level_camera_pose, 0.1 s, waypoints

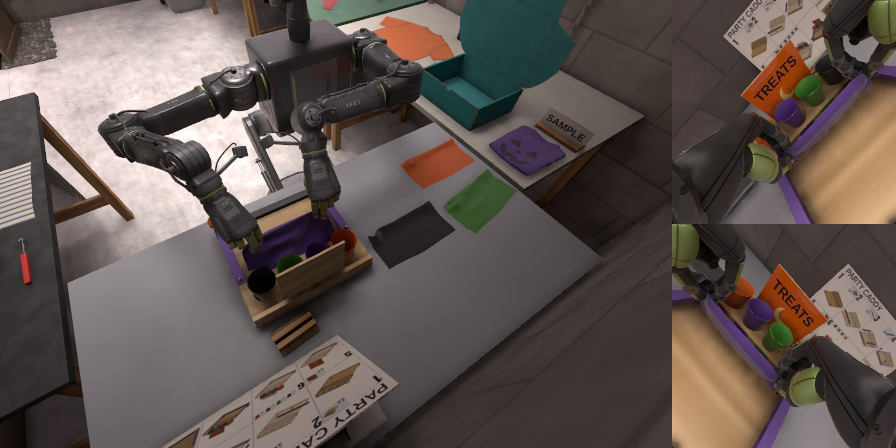R -192 617 362, 3 100 -7, 73 -7 -68, 0, tips 17 43 122, 24 57 125, 6 55 124, -10 43 56, -22 41 51. L -36 618 455, 4 100 -7, -26 7 96, 0, tips 17 -43 122, 23 -58 124, 6 -56 124, -10 -43 56, -22 -42 51. Base. Camera 725, 1 83 56, 100 -1 0
R452654341503600493573493432000t500500500i500500500m500500500r500500500l500500500 L491655364504600493474507596000t500500500i500500500m500500500r500500500l500500500 B500500500

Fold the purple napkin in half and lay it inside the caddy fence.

Rt499506497i499494498m501497498r500499501 L491655364504600494474507596000t500494498i499505498m499502499
